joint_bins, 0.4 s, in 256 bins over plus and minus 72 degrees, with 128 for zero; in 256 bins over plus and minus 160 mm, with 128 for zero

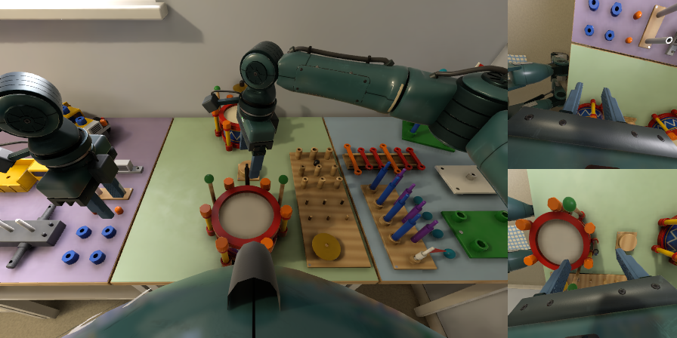R joints 87 15 -87 85 91 -85 -35, 471 12 180, -3 12 -99, 97 26 0, 83. L joints 108 70 -110 129 93 -84 -33, 345 269 189, 0 0 -100, 100 -2 0, 36. Torso joints 368. Base. Head 0 48. Camera 108 1 546, 67 0 -74, 0 -100 0

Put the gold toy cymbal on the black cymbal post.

131 151 129 160 130 122 128 200 128 128 128 128 128 128 128 82 128 128 128 128 128 128
